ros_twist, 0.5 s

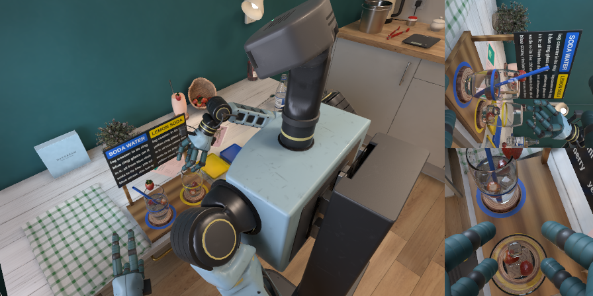R 432 -3 186, 22 56 -80, 93 -36 0, 37, tips 18 -27 131, 19 26 131, -19 27 131, -19 -27 131. L 312 309 166, 86 -51 -7, 3 -8 100, 112, tips 19 66 131, 19 -66 131, -19 -66 131, -19 66 131. Base. Camera -126 384 823, 53 -54 -65, -73 -68 -4

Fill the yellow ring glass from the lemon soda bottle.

right_twist: {linear: {x: 0.000, y: -0.008, z: 0.026}, angular: {x: 0.00, y: 0.00, z: 0.00}}
right_gripper: {position: 0.037}
right_thumb: {thumb_x: 0.000, thumb_y: 0.000, thumb_z: 0.000}
right_index: {index_x: 0.000, index_y: 0.000, index_z: 0.000}
right_middle: {middle_x: 0.000, middle_y: 0.000, middle_z: 0.000}
right_ring: {ring_x: 0.000, ring_y: 0.000, ring_z: 0.000}
left_twist: {linear: {x: 0.000, y: 0.000, z: 0.000}, angular: {x: 0.00, y: 0.00, z: 0.00}}
left_gripper: {position: 0.112}
left_thumb: {thumb_x: 0.000, thumb_y: 0.000, thumb_z: 0.000}
left_index: {index_x: 0.000, index_y: 0.000, index_z: 0.000}
left_middle: {middle_x: 0.000, middle_y: 0.000, middle_z: 0.000}
left_ring: {ring_x: 0.000, ring_y: 0.000, ring_z: 0.000}
cmd_vel: {linear: {x: 0.000, y: 0.000}, angular: {z: 0.000}}
